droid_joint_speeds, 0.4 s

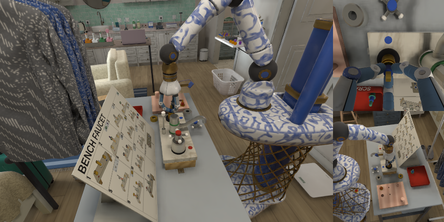R joints 13 24 31 111 -16 49 -43, 470 86 116, 0 0 -100, 36 93 0, 12, tips 0 -14 145, 12 7 144, -12 7 144. Torso joints 519. Base. Camera 446 729 536, 6 -83 -56, -100 -4 -4

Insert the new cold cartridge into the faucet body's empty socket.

[-0.02, 0.05, -0.02, 0.02, -0.03, -0.06, 0.03, 1.00, 0.000, 0.000, 0.000, 0.000, 0.000, 0.000, 0.000, 0.000, 0.000, 0.000, 0.000, 0.000, 0.000]
